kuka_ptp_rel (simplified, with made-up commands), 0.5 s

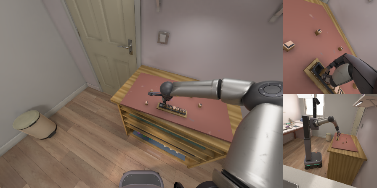R joints 123 36 42 106 79 61 -90, 517 -153 914, -19 -2 -98, 91 -39 -16, 7, tips 13 25 104, 13 53 105, 5 38 53, -8 36 47. Torso joints 761. Base. Head 0 48. Camera 130 -2 1432, 67 0 -74, 0 -100 0

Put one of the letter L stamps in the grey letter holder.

PTP_REL {A1 -0.45, A2 2.37, A3 0.31, A4 -0.36, A5 1.68, A6 -2.17, A7 -1.93}
GRIP(0.0)
